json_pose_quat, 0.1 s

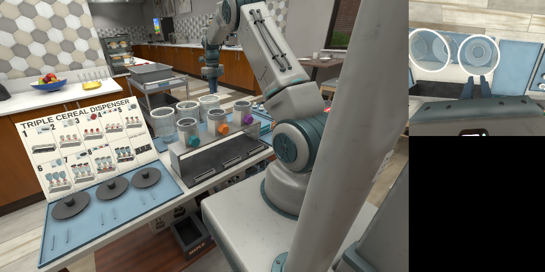R 663 -117 225, 0 1 -100, 26 -97 -1, 15. Base. Camera -144 337 502, 78 -37 -50, -46 -88 -7
{"arm": {"position": [0.663, -0.117, 0.225], "rotation": [0.003, -0.992, -0.130, -0.001], "gripper": 0.015}, "base": [0.000, 0.000, 0.000]}

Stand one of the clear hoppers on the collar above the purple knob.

{"arm": {"position": [0.696, -0.152, 0.214], "rotation": [0.003, -0.998, -0.065, -0.001]}}
